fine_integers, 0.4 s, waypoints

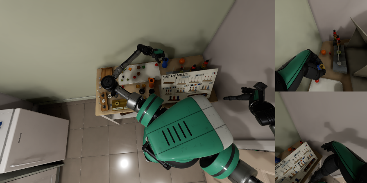R 328 -108 439, 16 52 -84, 87 -47 -13, 96, tips 15 -12 123, 21 106 124, 4 106 125, -13 107 122, -28 104 102. L 441 377 203, -3 -33 -94, -95 30 -8, 4, tips 15 -34 124, 16 -62 125, 7 -44 68, -10 -41 61, -21 -41 55. Base. Camera -104 110 1070, 24 28 -93, 59 -80 -9
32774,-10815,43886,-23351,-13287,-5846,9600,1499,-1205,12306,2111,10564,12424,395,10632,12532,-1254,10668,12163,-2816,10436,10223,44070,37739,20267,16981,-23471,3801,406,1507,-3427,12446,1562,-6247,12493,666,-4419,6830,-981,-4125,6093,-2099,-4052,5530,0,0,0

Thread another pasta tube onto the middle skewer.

32803,-10828,43872,-23343,-13286,-5839,9600,1492,-1200,12307,2112,10562,12425,393,10631,12533,-1256,10666,12164,-2816,10434,10224,48951,29055,21734,15430,-24229,2949,0,1515,-3965,12255,1618,-5804,12374,655,-4406,6885,-990,-4139,6071,-2062,-4052,5524,-1,0,3
